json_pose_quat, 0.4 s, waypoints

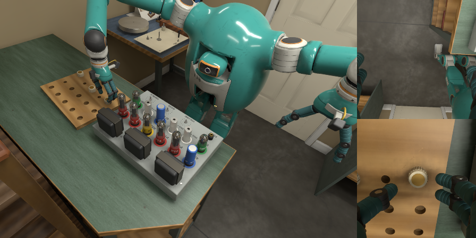R 452 -298 63, 0 0 -100, 1 100 0, 48, tips 0 -33 145, 12 32 146, -12 32 146. L 342 401 273, 0 0 -100, 0 -100 0, 126, tips 0 75 145, 12 -74 147, -12 -74 147. Base. Camera 824 298 650, -59 -35 -73, -61 79 11
{"right": {"position": [0.452, -0.298, 0.063], "rotation": [0.002, 0.003, 1.000, 0.000], "gripper": 0.048, "thumb": [0.000, -0.033, 0.145], "index": [0.012, 0.032, 0.146], "middle": [-0.012, 0.032, 0.146]}, "left": {"position": [0.342, 0.401, 0.273], "rotation": [0.000, 1.000, 0.001, -0.001], "gripper": 0.126, "thumb": [0.000, 0.075, 0.145], "index": [0.012, -0.074, 0.147], "middle": [-0.012, -0.074, 0.147]}, "base": [0.000, 0.000, 0.000]}

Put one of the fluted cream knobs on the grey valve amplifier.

{"right": {"position": [0.450, -0.296, 0.041], "gripper": 0.036, "thumb": [0.000, -0.026, 0.145], "index": [0.012, 0.025, 0.147], "middle": [-0.012, 0.026, 0.146]}}
